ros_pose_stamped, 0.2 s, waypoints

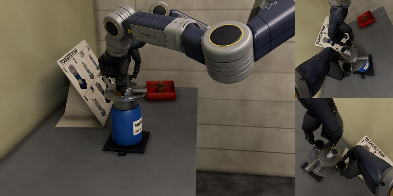R 600 -70 228, -1 0 -100, 99 15 -1, 16, tips 10 24 124, 16 66 125, 7 44 65, -10 41 58, -22 40 53. L 605 39 229, 0 0 -100, -44 90 0, 17, tips 20 -23 125, 15 -66 125, 7 -45 64, -10 -41 57, -22 -41 52. Base. Camera 420 915 538, 11 -92 -37, -99 -10 -2
right_pose: {position: {x: 0.5995, y: -0.0695, z: 0.2279}, orientation: {x: -0.653, y: -0.757, z: 0.001, w: 0.003}}
right_gripper: {position: 0.0164}
right_thumb: {thumb_x: 0.0096, thumb_y: 0.0236, thumb_z: 0.1239}
right_index: {index_x: 0.0163, index_y: 0.0659, index_z: 0.1255}
right_middle: {middle_x: 0.0066, middle_y: 0.0441, middle_z: 0.0649}
right_ring: {ring_x: -0.0098, ring_y: 0.0414, ring_z: 0.0578}
right_little: {little_x: -0.0220, little_y: 0.0397, little_z: 0.0526}
left_pose: {position: {x: 0.6049, y: 0.0395, z: 0.2285}, orientation: {x: 0.227, y: -0.974, z: 0.001, w: 0.002}}
left_gripper: {position: 0.0169}
left_thumb: {thumb_x: 0.0203, thumb_y: -0.0232, thumb_z: 0.1247}
left_index: {index_x: 0.0152, index_y: -0.0657, index_z: 0.1252}
left_middle: {middle_x: 0.0068, middle_y: -0.0445, middle_z: 0.0638}
left_ring: {ring_x: -0.0098, ring_y: -0.0414, ring_z: 0.0574}
left_little: {little_x: -0.0219, little_y: -0.0413, little_z: 0.0521}
base: {forward: 0.0000, left: 0.0000, turn_left: 0.000}

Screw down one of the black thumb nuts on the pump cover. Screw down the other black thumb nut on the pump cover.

right_pose: {position: {x: 0.5980, y: -0.0719, z: 0.2483}, orientation: {x: -0.652, y: -0.758, z: 0.001, w: 0.002}}
right_gripper: {position: 0.0348}
right_thumb: {thumb_x: 0.0131, thumb_y: 0.0090, thumb_z: 0.1239}
right_index: {index_x: 0.0159, index_y: 0.0825, index_z: 0.1255}
right_middle: {middle_x: 0.0066, middle_y: 0.0436, middle_z: 0.0699}
right_ring: {ring_x: -0.0098, ring_y: 0.0404, ring_z: 0.0613}
right_little: {little_x: -0.0210, little_y: 0.0397, little_z: 0.0545}
left_pose: {position: {x: 0.6038, y: 0.0425, z: 0.2511}, orientation: {x: 0.229, y: -0.974, z: 0.004, w: 0.000}}
left_gripper: {position: 0.0355}
left_thumb: {thumb_x: 0.0168, thumb_y: -0.0096, thumb_z: 0.1247}
left_index: {index_x: 0.0152, index_y: -0.0831, index_z: 0.1252}
left_middle: {middle_x: 0.0068, middle_y: -0.0445, middle_z: 0.0688}
left_ring: {ring_x: -0.0099, ring_y: -0.0404, ring_z: 0.0614}
left_little: {little_x: -0.0214, little_y: -0.0398, little_z: 0.0551}
base: {forward: -0.0001, left: 0.0000, turn_left: 0.000}
